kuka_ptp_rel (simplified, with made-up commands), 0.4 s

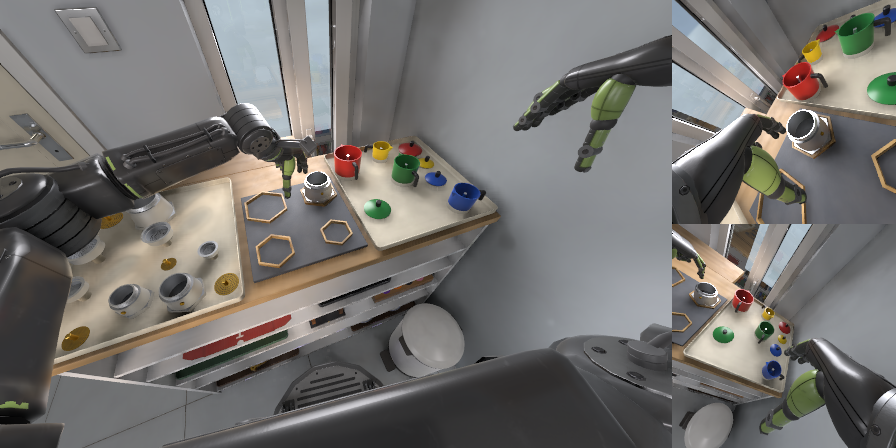R joints 45 94 0 117 97 -95 27, 343 -410 312, 0 0 -100, 100 0 0, 96, tips 15 -12 123, 21 106 124, 4 106 125, -13 107 122, -28 104 102. L joints 90 20 -88 83 65 -63 42, 584 -7 108, 1 0 -100, -89 46 -1, 89, tips 15 5 124, 24 -99 125, 6 -99 125, -10 -41 64, -21 -39 59. Torso joints 406. Base. Camera 98 -18 500, 62 -13 -77, -20 -98 0

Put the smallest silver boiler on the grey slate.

R: PTP_REL {A1 0.44, A2 -0.17, A3 -0.47, A4 -0.17, A5 -0.14, A6 -0.08, A7 -0.16}
L: PTP_REL {A1 -0.13, A2 17.19, A3 -0.45, A4 19.83, A5 -2.60, A6 -2.01, A7 6.94}
L: GRIP(89.1)
L: SET_ring({ring_x 0.0, ring_y 0.0, ring_z 1.3})
